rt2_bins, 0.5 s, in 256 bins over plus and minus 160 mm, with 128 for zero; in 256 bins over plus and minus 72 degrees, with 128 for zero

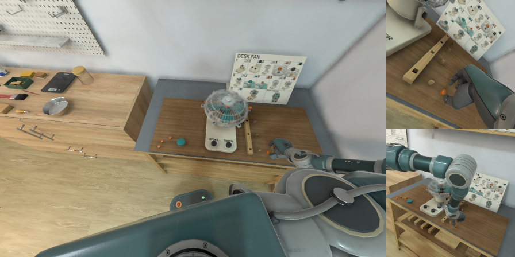R 254 -491 50, 5 -4 -100, 94 -34 6, 16, tips 15 25 124, 15 68 125, 6 44 74, -10 40 66, -22 39 60. Base. Head -14 60. Camera 114 -21 724, 48 -11 -87, -23 -97 0

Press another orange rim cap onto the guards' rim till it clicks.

0 129 126 108 128 128 128 214 128 128 128 128 128 128 128 128 128 128 128 128 128 128 128 128 128 128 128 128
